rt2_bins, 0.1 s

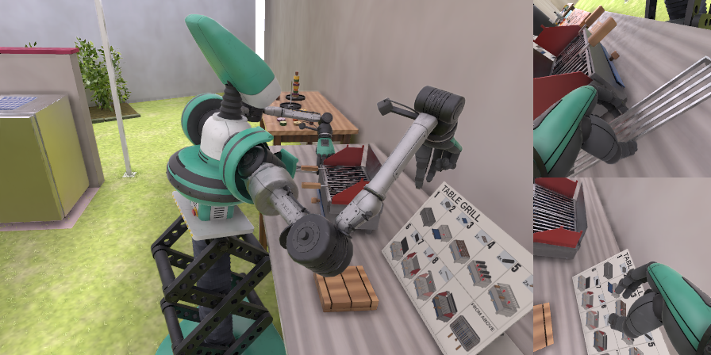R 345 -457 365, 0 0 -100, 91 42 0, 32, tips 15 23 124, 24 71 126, 6 71 125, -10 41 66, -21 40 60. L 532 182 72, -2 -4 -100, 51 86 -4, 43, tips 15 -16 125, 24 -74 125, 7 -74 125, -10 -42 56, -22 -42 51. Base. Camera -282 -909 709, 40 79 -45, 90 -44 2

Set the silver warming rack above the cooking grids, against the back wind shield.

0 128 128 128 128 128 128 169 128 128 128 128 128 128 128 128 128 128 128 128 128 128 128 128 128 135 128 128 128 180 128 128 128 128 128 128 128 128 128 128 128 128 128 128 128 128 128 128
